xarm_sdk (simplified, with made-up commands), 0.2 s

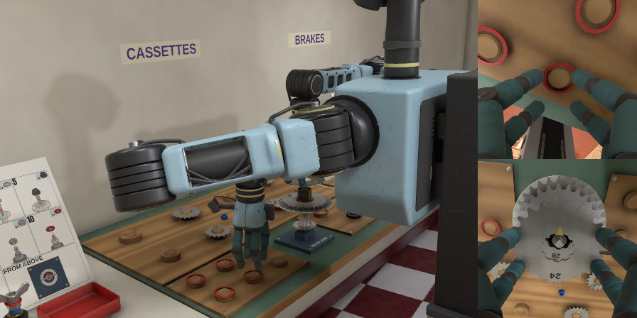R 342 -91 170, 1 -1 -100, -9 100 -1, 70, tips 19 -42 131, 19 44 131, -19 43 132, -19 -43 131. L 305 154 53, 0 0 -100, 43 -90 0, 26, tips 18 21 131, 19 -21 131, -19 -21 131, -19 22 131. Base. Camera -318 859 530, 65 -71 -27, -74 -67 -4
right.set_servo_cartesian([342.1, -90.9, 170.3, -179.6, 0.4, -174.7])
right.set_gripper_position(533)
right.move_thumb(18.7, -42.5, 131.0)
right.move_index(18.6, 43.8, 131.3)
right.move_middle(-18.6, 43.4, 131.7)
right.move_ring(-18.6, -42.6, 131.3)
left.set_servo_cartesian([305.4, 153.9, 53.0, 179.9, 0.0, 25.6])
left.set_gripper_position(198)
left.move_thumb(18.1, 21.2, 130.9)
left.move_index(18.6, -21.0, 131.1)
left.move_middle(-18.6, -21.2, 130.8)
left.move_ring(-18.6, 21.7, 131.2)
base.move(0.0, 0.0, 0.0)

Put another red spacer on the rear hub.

right.set_servo_cartesian([339.6, -88.0, 152.8, -179.9, 0.0, -174.6])
right.set_gripper_position(421)
right.move_thumb(18.6, -34.2, 131.0)
right.move_index(18.6, 30.3, 131.0)
right.move_middle(-18.6, 30.5, 131.4)
right.move_ring(-18.6, -30.3, 131.0)
left.set_servo_cartesian([306.4, 153.0, 53.7, 179.9, 0.0, 25.6])
left.set_gripper_position(199)
left.move_middle(-18.6, -21.1, 130.9)
left.move_ring(-18.6, 21.8, 131.2)
